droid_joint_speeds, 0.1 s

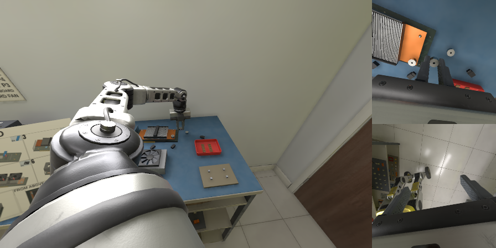R joints 50 87 -20 128 -72 115 -137, 280 -356 1143, 0 0 -100, 0 -100 0, 110. L joints 64 81 -80 71 -88 74 55, 378 587 911, 0 0 -100, 91 -41 0, 18. Torso joints 471. Base. Head 57 36. Camera 87 74 1360, 44 68 -58, 84 -54 0

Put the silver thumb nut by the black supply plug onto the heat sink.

[0.00, 0.00, 0.00, 0.00, 0.00, 0.00, 0.00, 0.00, -0.19, 0.42, 0.02, -0.03, 0.25, -0.10, 1.61, 1.00, 0.000, 0.000, 0.000, 0.00, 0.00, 0.00]
